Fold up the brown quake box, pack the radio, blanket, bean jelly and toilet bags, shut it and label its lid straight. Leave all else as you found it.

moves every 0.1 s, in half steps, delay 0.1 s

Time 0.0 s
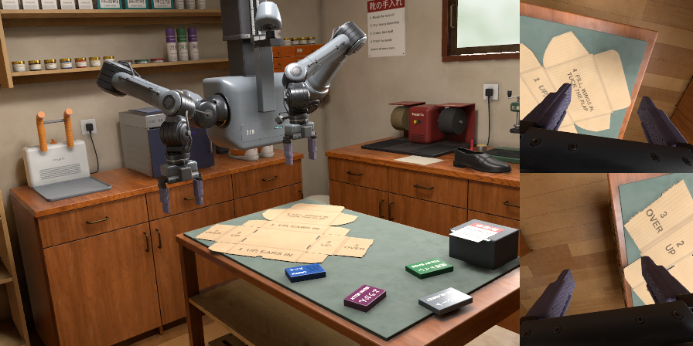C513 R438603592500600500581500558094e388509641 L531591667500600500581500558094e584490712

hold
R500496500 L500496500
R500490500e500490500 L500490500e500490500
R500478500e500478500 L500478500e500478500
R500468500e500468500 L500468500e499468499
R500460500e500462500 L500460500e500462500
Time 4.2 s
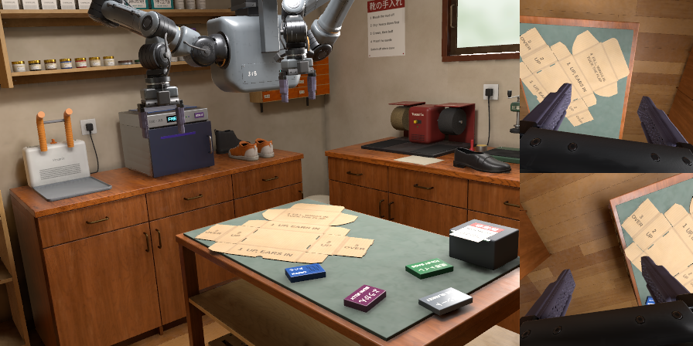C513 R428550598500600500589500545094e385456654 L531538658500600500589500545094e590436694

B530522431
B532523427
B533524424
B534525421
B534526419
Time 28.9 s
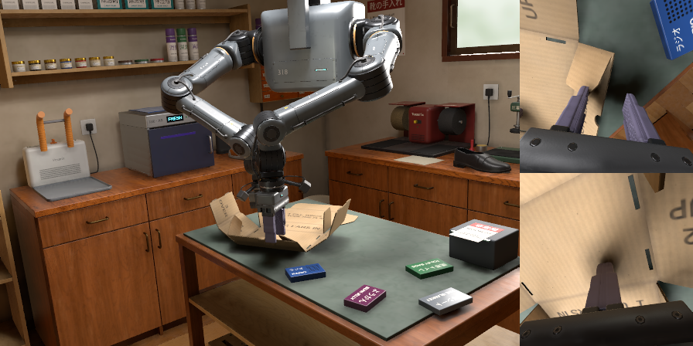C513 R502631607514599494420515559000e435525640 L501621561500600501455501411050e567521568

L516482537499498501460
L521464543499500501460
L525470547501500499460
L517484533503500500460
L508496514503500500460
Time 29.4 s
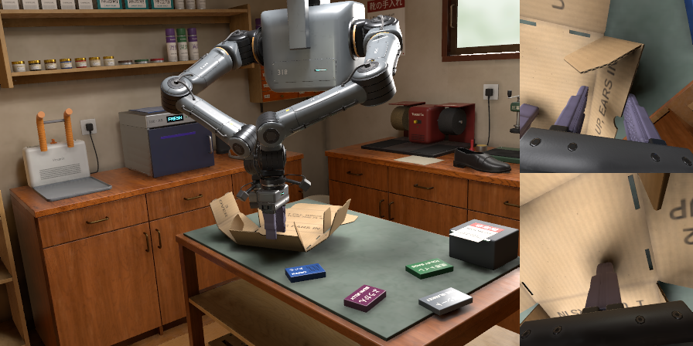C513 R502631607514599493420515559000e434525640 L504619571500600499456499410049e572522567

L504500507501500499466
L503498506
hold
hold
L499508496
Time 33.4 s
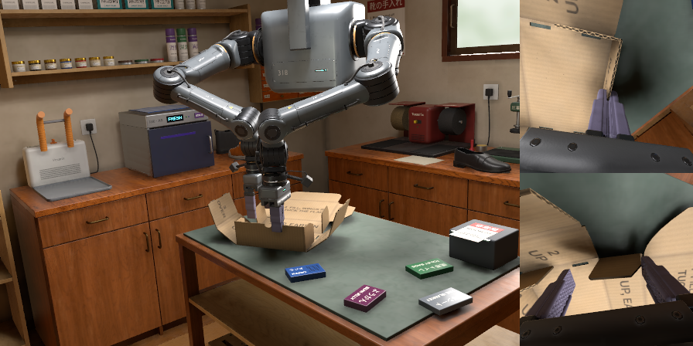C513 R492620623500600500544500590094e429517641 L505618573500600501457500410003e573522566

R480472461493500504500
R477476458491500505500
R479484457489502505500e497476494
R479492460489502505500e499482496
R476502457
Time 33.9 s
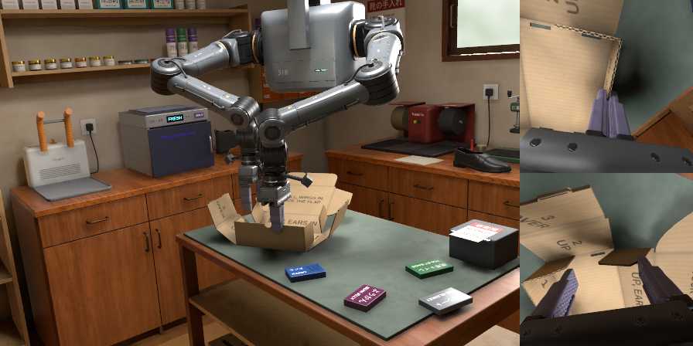C513 R488612615499600498545502589084e428510640 L505618573499600500457500410003e573522566

R477510458
R479518460496500501500
R481526465500500500500
R486532480500500500500
R493536493500500500500
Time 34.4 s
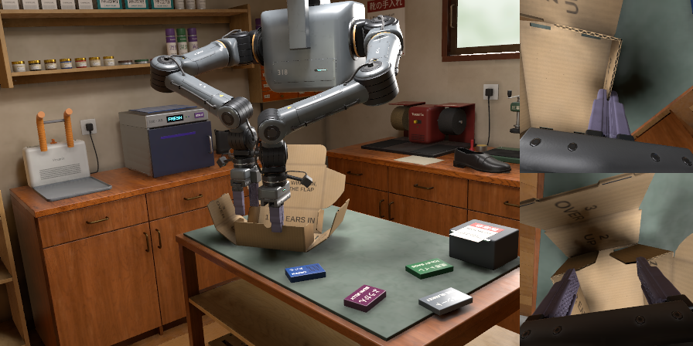C513 R483612604499600499545501589082e428508639 L505618572500600501457501410003e573522566

R497534503
hold
hold
hold
R497518506494496503509
R490510498494494503513
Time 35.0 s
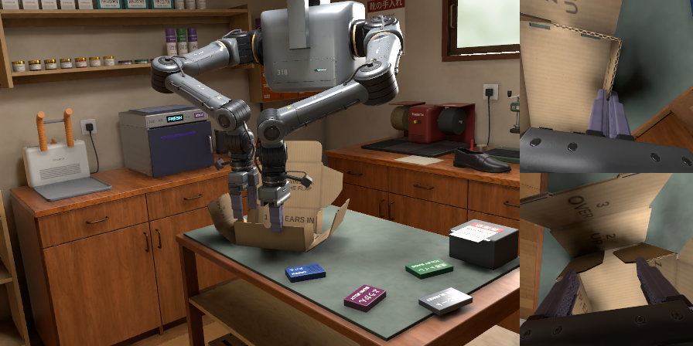C513 R482613602500600501545499589081e429509638 L505618572500600501457501410003e573522566

R489500497494494503500
R494492505
R508490526
R520490544496498501500
R524498555e493498507
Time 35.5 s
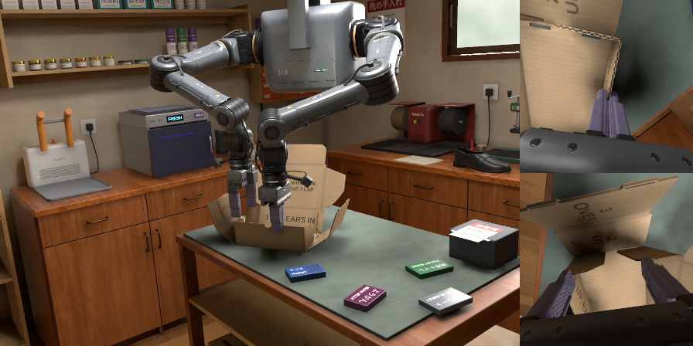C513 R482612604500600500542500591094e428508639 L505618573500600500457500410003e573522566

R524508557e498506504
R525518556
R524524552
R515518530
R505510511
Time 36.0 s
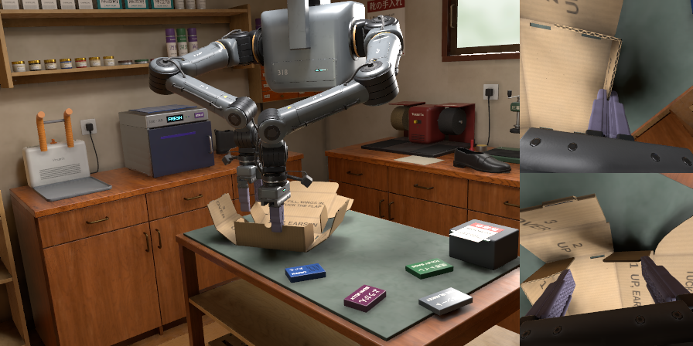C513 R488613618500600499541501591094e427510641 L505618573500600500457500410003e573522566

R500502503
hold
hold
hold
R505528526
R506552544
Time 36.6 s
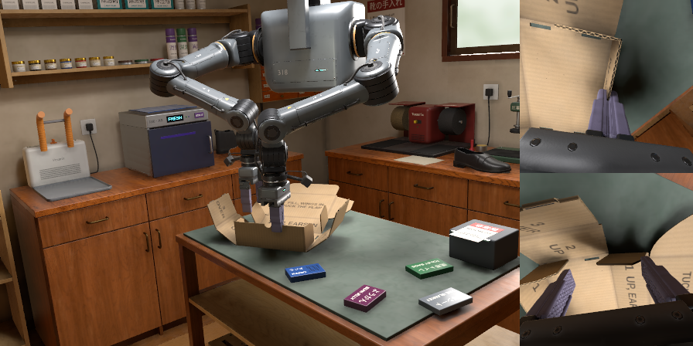C513 R489614619500600498541502591094e427511641 L505618573500600500457500410003e573522566

R501544527
R492520494
R493506487
R497502494
R496494493
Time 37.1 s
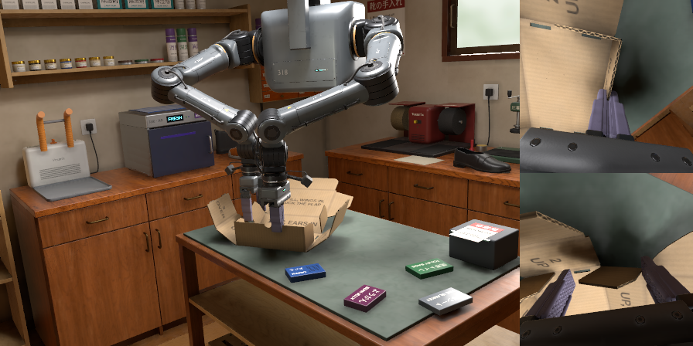C513 R489622623500600499541501591094e427517643 L505618573500600500457500410003e573522566

R495488491
R493484487
R492482483
R492482480
R489480477497500503488
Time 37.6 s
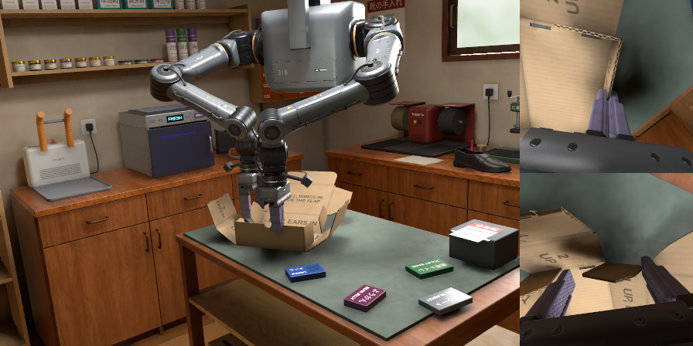C513 R488619621500600499541501591094e426515643 L505618573500600500457500410003e573522566

R488478470494500503500
R488478464493502504500e502478490
R488482464493502504500e506482489
R490490463493500504500e505486490
R488496464
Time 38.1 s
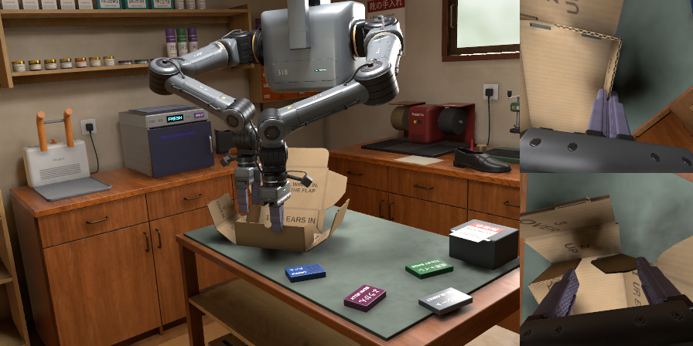C513 R485613614498600496541504591083e426510641 L505618573500600500457500410003e573522566

R486500461
R484506463501500499500
R485514467504500499500
R489520477504500499500
R495522489503500497500
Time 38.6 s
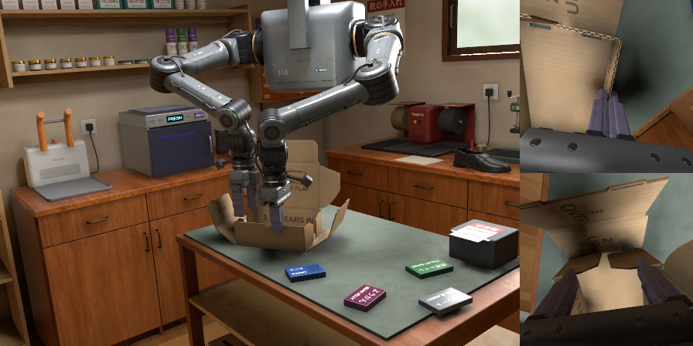C513 R482614604498600497541503591082e428509639 L505618573500600500457500410003e573522566

R499518499
hold
hold
hold
L501514504500504500527
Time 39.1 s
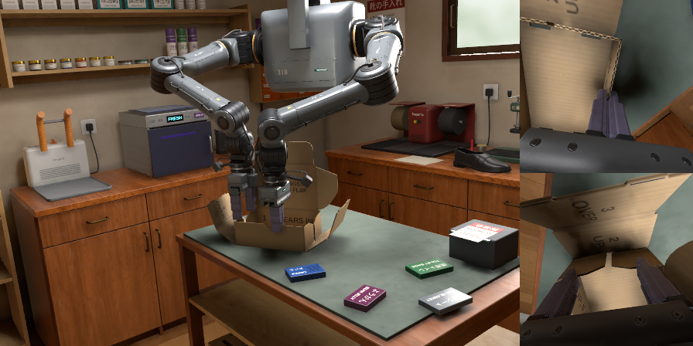C513 R481615602499600498541502591081e428509639 L505618572500600501457500410003e573522566

hold
hold
R500516503
hold
hold
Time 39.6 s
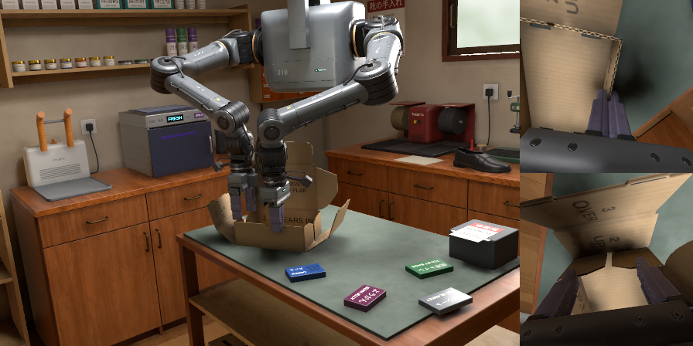C513 R481615602499600497541503591082e428509639 L505619573500600501457501410011e572523567

L501500499
hold
hold
hold
L500496500500498500500
L496490498500494500500
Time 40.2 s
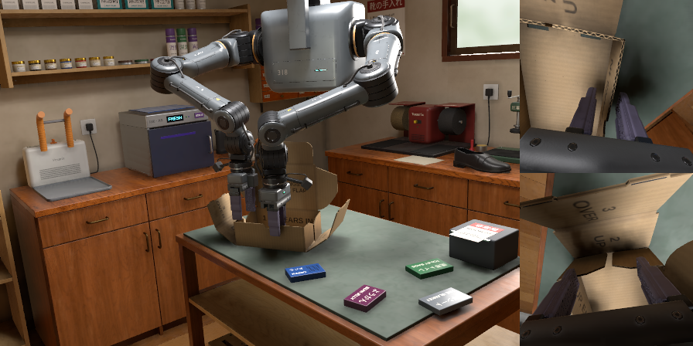C513 R481615602499600497541503591082e428509639 L505620573500600501456500410030e572523567

L500470497499498501510e502476490
L509440497499506501500e508440476
R501516504503500500495 L529432492499524501500e526426470
R501516507 L551446487498546504500e555440471
L568462485498560507500
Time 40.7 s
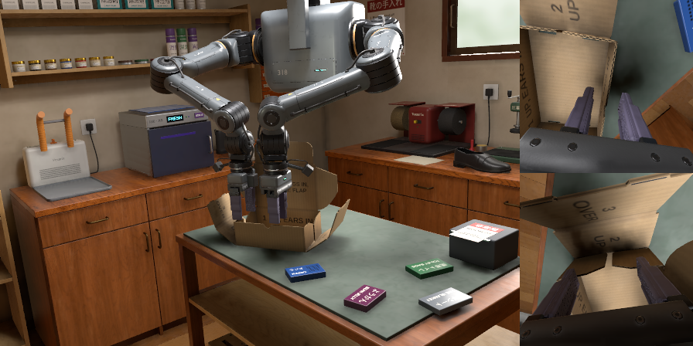C513 R481615602499600497541503591082e428509639 L507609572498600499450498413040e575512562

L573466484498566507500
L573466484498566507500
L573466484498564507500
L575472484497564506504
L578482487497562506500
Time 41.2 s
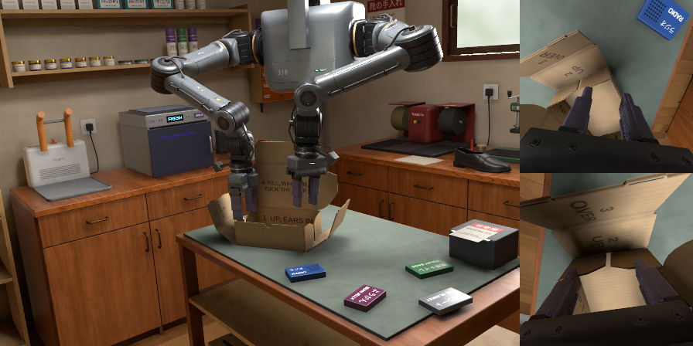C513 R481615603500600498541502591078e428509639 L526599567491600500410492456040e599502558

L584492487498560507512e596478514
L591502483498558507500e600480522
L593510479498556507508
L594516475497556506500
L582526473498550510505
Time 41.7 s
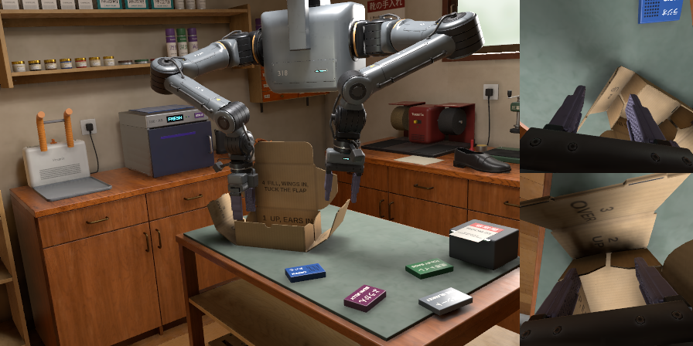C513 R481615603500600498541502591078e428510639 L549597563486599504402486511060e626497563

L559540475501538513500
L529560487505526517500
L499580501509512524500
L487570507508504523500
L491534505
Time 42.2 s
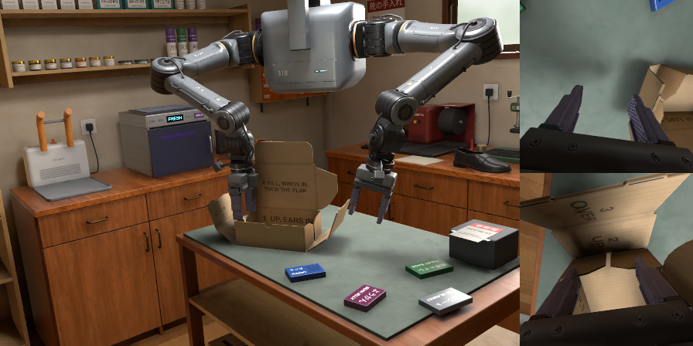C513 R481615603500600498541502591078e428510639 L562611559474596513413471539065e638502569

hold
L500500500
Le494496497
hold
hold
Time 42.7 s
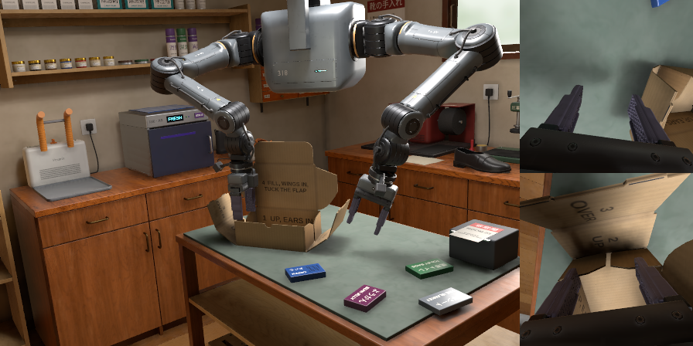C513 R481615603500600498541502591078e428509639 L561615559469594514415466539065e638504570

L471498516499498499500
L440490529497498497500
L427476533490498493500
L433466530483498488500
L433472530481500488500e427490469
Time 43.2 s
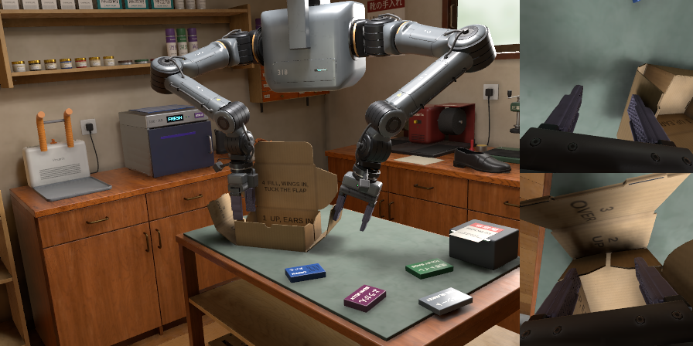C513 R481615603500600498541502591078e428509639 L550613564472595510413470539065e631505566

L430486533480500491500
L431502532476498489500
L435514530472496488500
L444516525469496488500
L454518516466494490500
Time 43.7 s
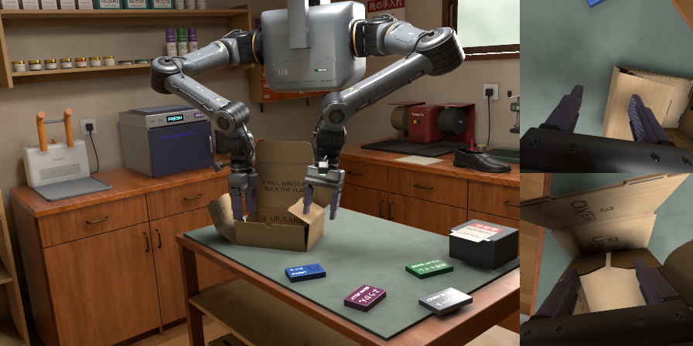C513 R481615603499600499541501591078e428509639 L532610572482598489410488542064e607506559

L470532500469496499500
L485550490471498508460e463536510
L496562481470500512460e481538512
L496560481471500510460
L502538487483500505500
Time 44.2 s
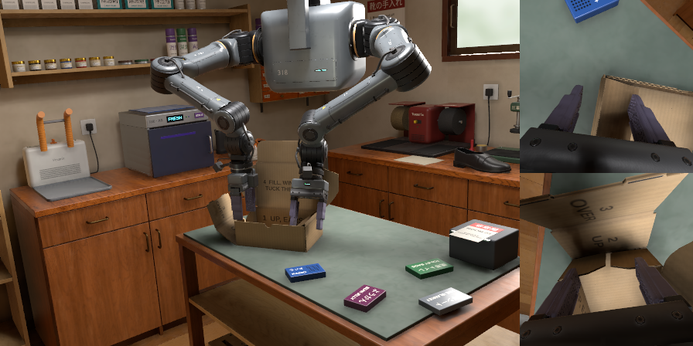C513 R481615603500600499541501591078e428509639 L524619572481590460409499541065e589515561

L504516496494500503460
L506504497
hold
hold
hold
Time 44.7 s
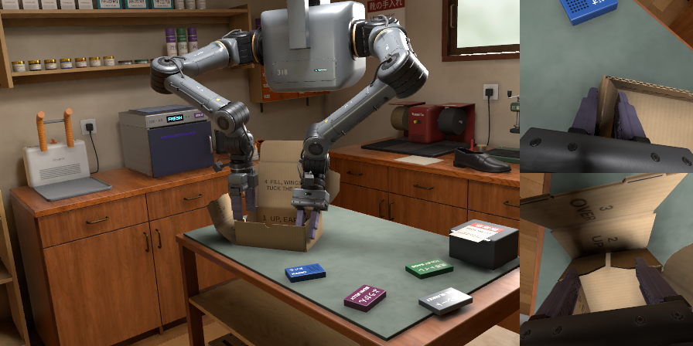C513 R481615603500600499541501591078e428509639 L523624571478586454409498541022e588517562

hold
L500502500
L500502500500498497493
L500502500500498497504
hold
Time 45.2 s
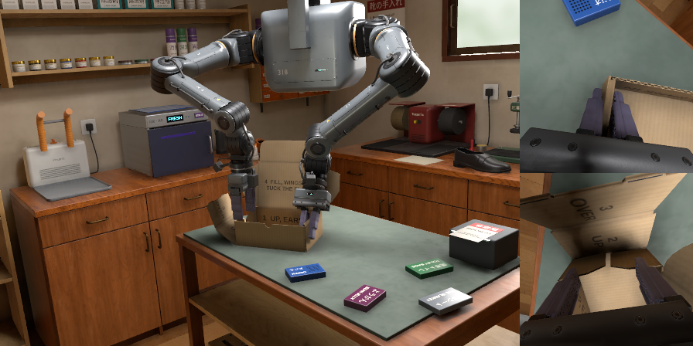C513 R481615603500600499541501591078e428509639 L524624570478586454409498541015e589517561

L499504501
L499514501
L499526501
L499534501
L497538503
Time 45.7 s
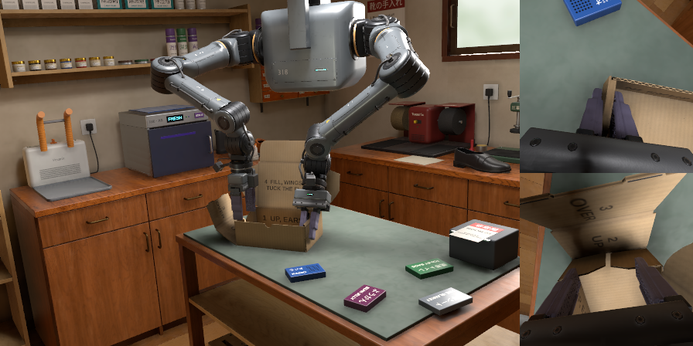C513 R481615603499600499541501591078e428509639 L524625570478586454409499541016e588518562

L498538504500500500500
L497542503499500501490
L496538501494502503500
L493534501491504505510
L494530500490502504507
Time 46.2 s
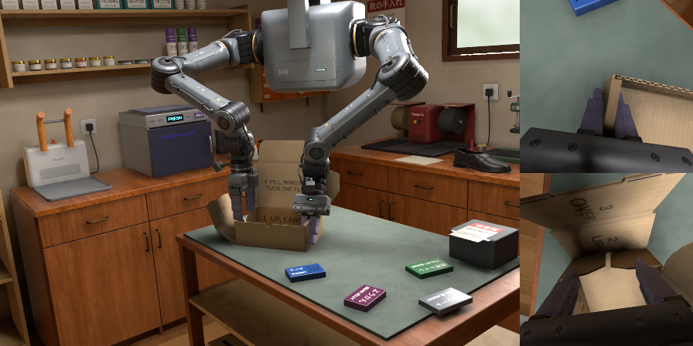C513 R482615603499600499541501591078e428509639 L525628570481588457408500540014e588519562

L494530500
hold
hold
L494528500489502505500
hold
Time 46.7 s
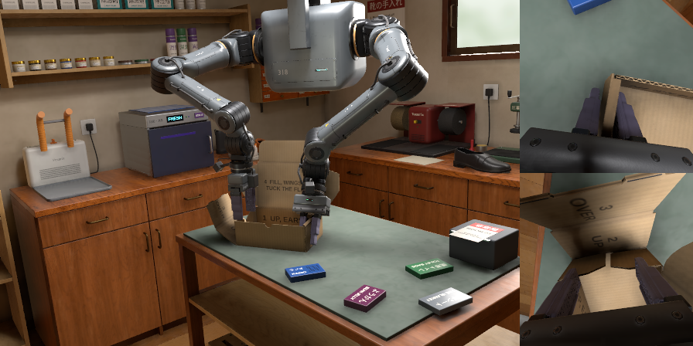C513 R482615603499600499541501591078e428509639 L524629571481589459409499541021e588519562

hold
hold
hold
R497498503497486500500 L497520497
R496480504496470498500 L497514497
R493466507496460498500 L497508497
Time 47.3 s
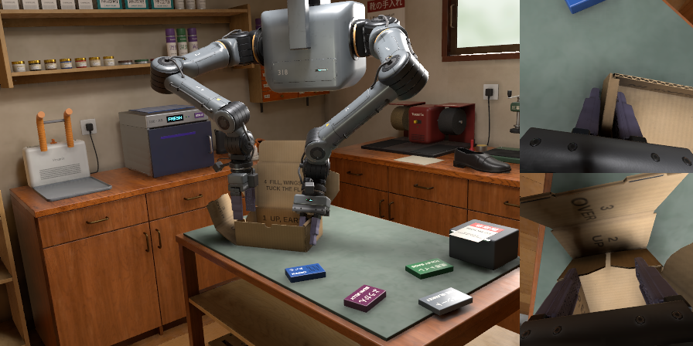C513 R481614602500600498537502593077e428509639 L524629571480589459409499542021e588519562

R490454507496454498500e478454512 L497504497
R483446505494444497500 L499504499
R472442505493436498500 L499506499491498503490
R457450513493432498500
R446464521494430497495
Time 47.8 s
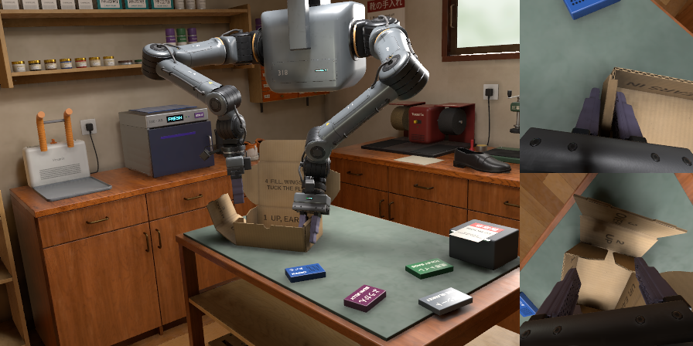C513 R477601603503600493490507599077e421497644 L524627570479587456409499542021e588518562

R428484529494428497500e451468573
R414500534492428497491e454474582
R403510534492428497500e458484586
R399516529492430497497e465504585
R412528520492440494500e474522571
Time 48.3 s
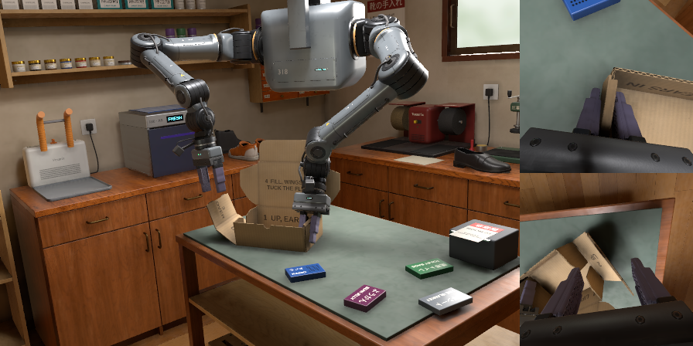C513 R457597610511599492431514571068e408489665 L524627570479587456409499542015e588518562

R435544509489452488500e483538552 L499512501494498503500
R475570499488470481500e493554528
R504586493487488477500e501562513 L499512501494498503497
R513560496491498484500e503540503
R506520500
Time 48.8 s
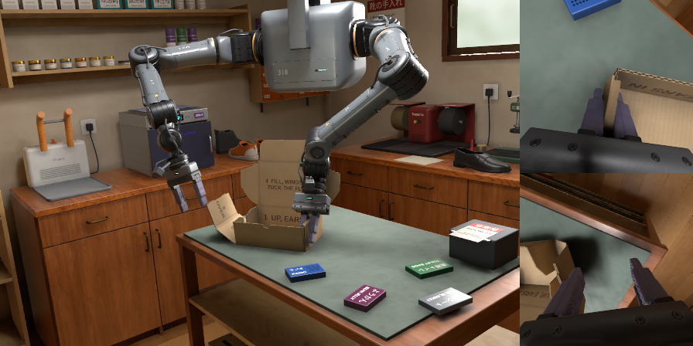C513 R444612612528595488413531539065e405500677 L524627570479587456409499542014e588519562

hold
R500502503500500500500
hold
hold
L499518501
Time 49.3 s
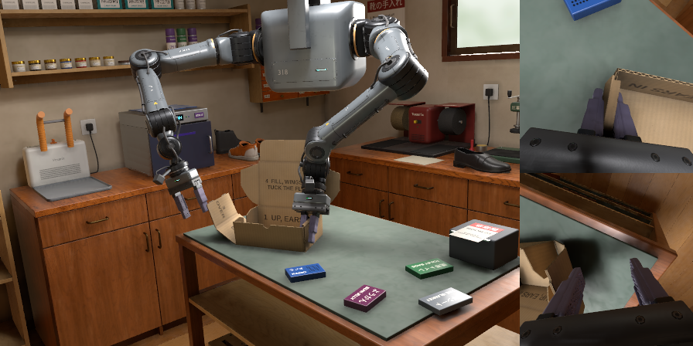C513 R445614611531594486414534539065e405502677 L524627570479587456409499542013e588519562

L499524501
L499530501
L499534501496498501510
L500536500
L500536500491500503507
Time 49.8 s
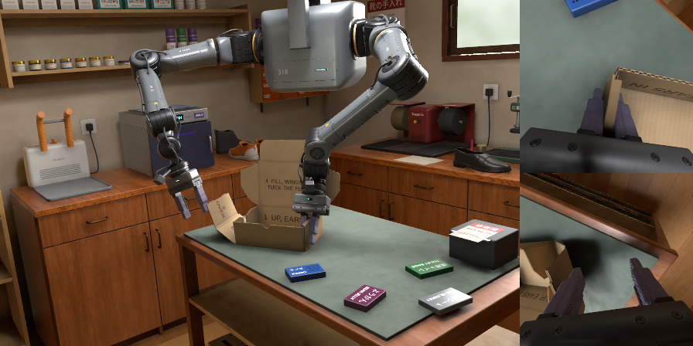C513 R445614611531594486414534539065e405502677 L524628570480588457409499541014e588519562

L499536499
L500536497
hold
L499536496e491528511
hold
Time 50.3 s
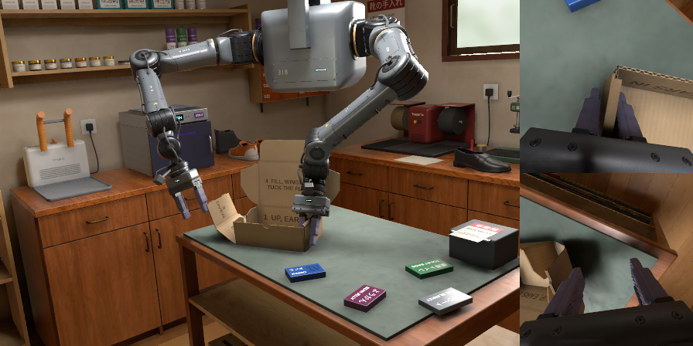C513 R445615611531594486414534539065e405502677 L524629571480589460409499542021e588519562

hold
hold
L496528493481500506500
L495520491481502506500
L496514490
L496506490484500507500
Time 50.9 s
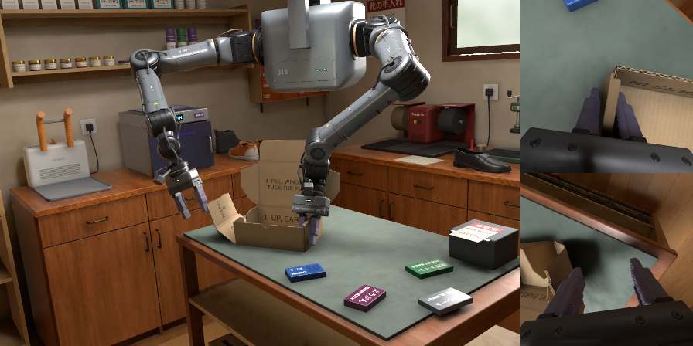C513 R445615612531594486414534539065e405502677 L524629571480589460410499543021e589520562

L497498491
L497492491489500505488
L497488494
L499488496
hold
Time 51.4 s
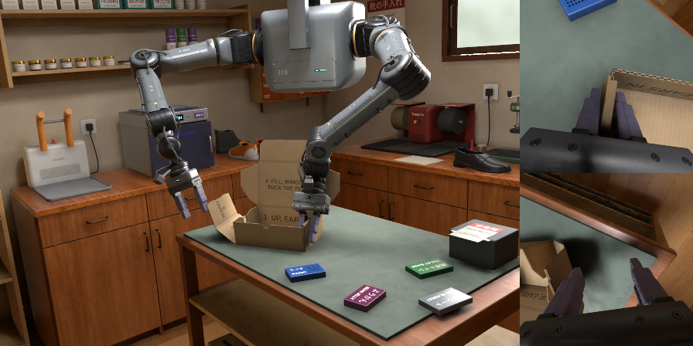C513 R445614612531594486414534539065e405502677 L523626570477587456410499544022e590519562

hold
hold
L500500500500500500495
hold
L500500500
hold
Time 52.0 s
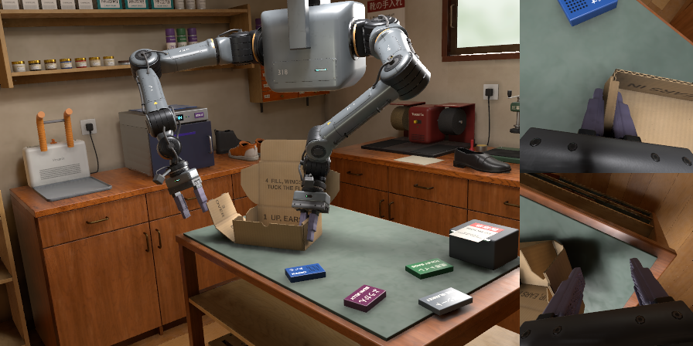C513 R445614612531594486414534539065e405501677 L523626570477586454410500544013e590519562

hold
L500508500500500500508
L500516500
L501520501
L501524501
L503530503
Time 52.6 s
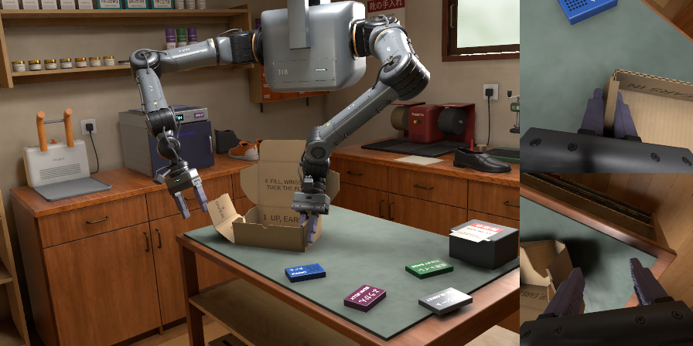C513 R445614612531594486414534539065e405501677 L523627570478586455410500544014e589519562

L501534501
L501538501
L500540500
hold
hold
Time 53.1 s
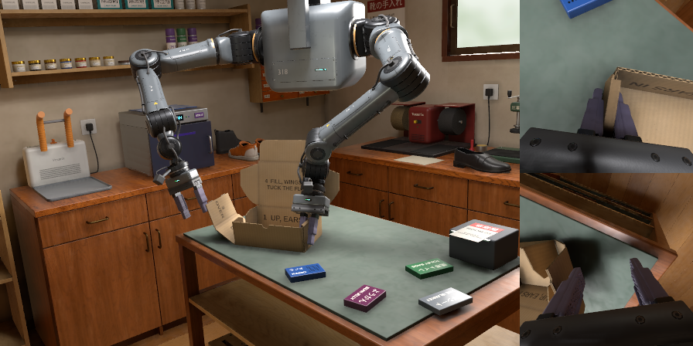C513 R445614611531594486414534539065e405502677 L524628570479588458410500544014e589520563

hold
hold
hold
hold
hold
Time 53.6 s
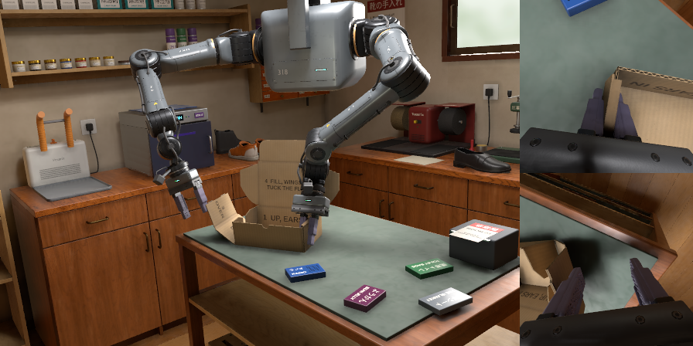C513 R445615611531594486414534539065e405502677 L524629570480589459410499544014e589520562

hold
hold
hold
hold
hold
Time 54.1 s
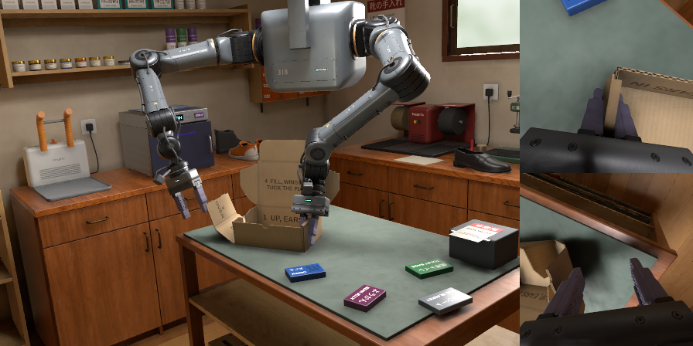C513 R445614611531594486414534539065e405502677 L524629570480589459410500544014e589520562

hold
hold
hold
hold
hold
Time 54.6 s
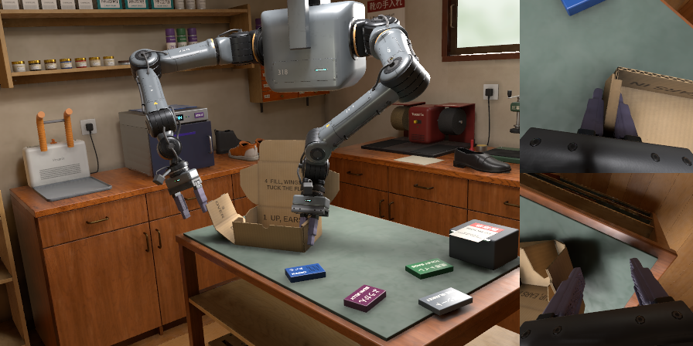C513 R445614611531594486414534539065e405502677 L524629570480589459410500543014e589520562

hold
hold
hold
hold
hold
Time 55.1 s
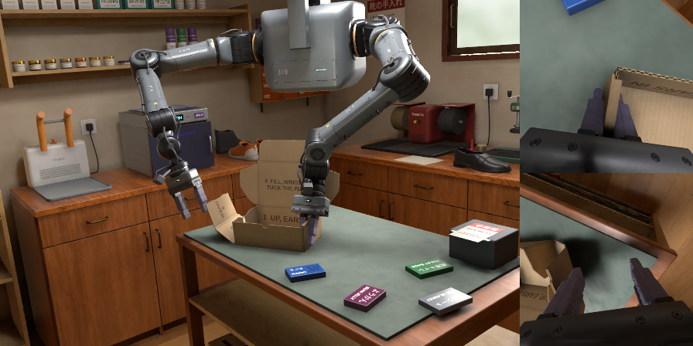C513 R445614611531594486414534539065e405502677 L524629570480589459410500543014e589520562

hold
L499530496487500507490
hold
hold
hold
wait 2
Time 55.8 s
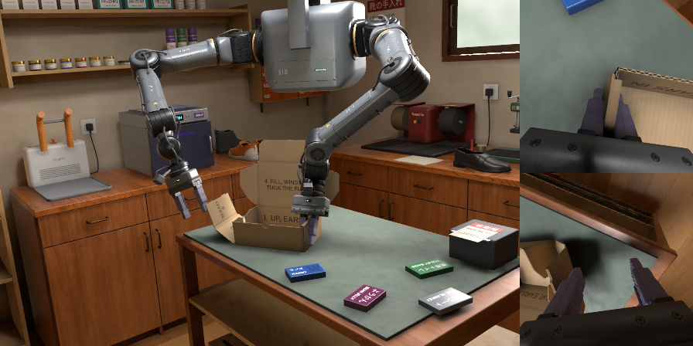C513 R445614611531594486414534539065e405502677 L524629570480589460410499544013e589520562

hold
hold
hold
hold
L497530497486500508510
L497530497486500508508
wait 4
